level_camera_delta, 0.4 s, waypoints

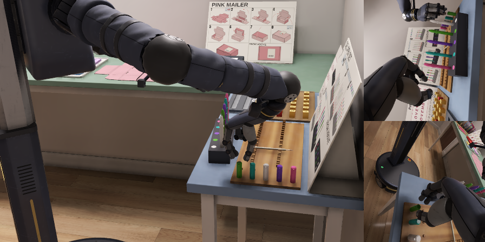R 124 540 1025, 0 100 -1, -79 0 61, 20, tips 15 29 124, 24 64 125, 6 64 125, -10 40 66, -22 39 59. L 51 486 1392, 76 64 5, -36 37 86, 9, tips 15 -30 124, 16 -64 125, 6 -44 74, -10 -41 66, -22 -39 59. Base. Camera 615, -2 39 92, 100 5 0

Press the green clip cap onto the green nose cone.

R499514500501500499501t500500500i499500500m500500500r500500500l500500500 L500500500t500500500i500501500m500500500r500500500l500500499 B500500500
